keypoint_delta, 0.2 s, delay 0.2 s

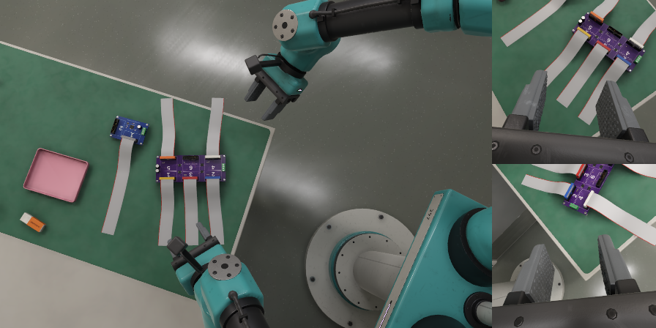R 33 768 264, -52 66 -55, -62 15 77, 49. L -116 755 -25, -46 66 59, 85 13 52, 54. Camera 946, 0 99 17, 100 0 0

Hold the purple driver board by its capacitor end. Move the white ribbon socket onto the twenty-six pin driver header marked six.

R405536473562510492528498454 L428534545537502505526508527
